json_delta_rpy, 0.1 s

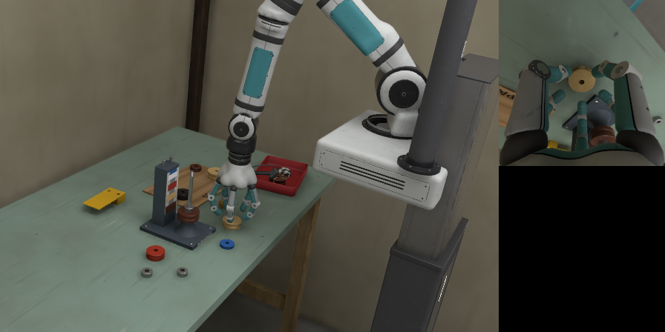R 394 144 47, 0 0 -100, 24 97 0, 61, tips 0 -39 147, 36 -12 146, 23 31 146, -22 31 146, -37 -12 147. Camera -269 1315 789, 43 -80 -41, -85 -52 12

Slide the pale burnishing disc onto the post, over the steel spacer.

{"arm": {"position": {"x": -0.5, "y": 0.0, "z": -8.0}, "grip": 0.38, "thumb": {"thumb_x": 0.0, "thumb_y": 1.1, "thumb_z": 0.0}, "index": {"index_x": -1.3, "index_y": 0.1, "index_z": -0.1}, "middle": {"middle_x": -1.3, "middle_y": -1.2, "middle_z": -0.1}, "ring": {"ring_x": 0.0, "ring_y": -1.4, "ring_z": 0.1}, "little": {"little_x": 1.1, "little_y": 1.1, "little_z": 0.1}}}
